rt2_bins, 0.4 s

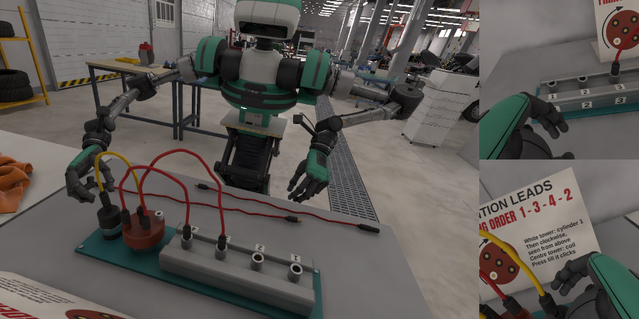R 634 -243 141, 28 79 -54, 94 -33 -1, 32, tips 15 24 124, 24 71 125, 6 71 125, -10 40 66, -21 39 59. L 427 217 144, 14 -39 -91, -95 -31 -1, 25, tips 16 -27 124, 24 -67 126, 6 -67 125, -10 -40 66, -21 -39 59. Base. Camera 989 176 523, -86 -19 -48, -28 95 11

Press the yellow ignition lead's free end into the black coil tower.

0 131 136 126 128 128 128 170 128 128 128 128 128 128 128 128 128 128 128 128 128 128 128 128 128 128 128 128 128 189 128 128 128 128 128 128 128 128 128 128 128 128 128 128 128 128 128 128
